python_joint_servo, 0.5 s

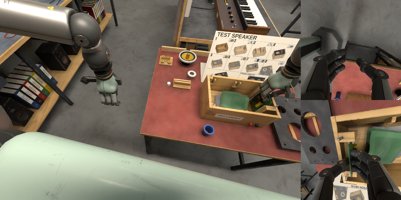R joints 112 44 -133 78 -70 11 28, 594 -453 952, 1 -18 -98, -5 98 -18, 0, tips 0 -10 144, 23 6 146, 0 6 146, -23 7 146. L joints 121 51 -125 133 -71 7 -4, 399 248 981, 0 1 -100, 99 16 0, 27, tips 0 23 145, 23 -21 147, 0 -22 147, -23 -21 147. Torso joints 761. Base. Camera 123 15 1473, 52 12 -85, 23 -97 0
right.servo_j([1.948, 0.772, -2.328, 1.360, -1.225, 0.200, 0.492])
right.gripper.move(0.000)
right.move_thumb(0.000, -0.010, 0.144)
right.move_index(0.023, 0.006, 0.146)
right.move_middle(0.000, 0.006, 0.146)
right.move_ring(-0.023, 0.007, 0.146)
left.servo_j([2.110, 0.893, -2.178, 2.313, -1.233, 0.126, -0.065])
left.gripper.move(0.027)
left.move_thumb(0.000, 0.023, 0.145)
left.move_index(0.023, -0.021, 0.147)
left.move_middle(0.000, -0.022, 0.147)
left.move_ring(-0.023, -0.021, 0.147)
torso.move(0.761)
base.move(0.000, 0.000, 0.000)

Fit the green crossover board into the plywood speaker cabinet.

right.servo_j([1.915, 0.733, -2.341, 1.387, -1.226, 0.105, 0.562])
right.move_thumb(0.000, 0.014, 0.130)
right.move_index(0.023, -0.006, 0.140)
right.move_middle(0.000, -0.009, 0.139)
right.move_ring(-0.023, -0.004, 0.140)
left.servo_j([2.110, 0.892, -2.178, 2.314, -1.233, 0.126, -0.064])
left.move_index(0.023, -0.020, 0.147)
left.move_middle(0.000, -0.022, 0.146)
left.move_ring(-0.023, -0.021, 0.146)
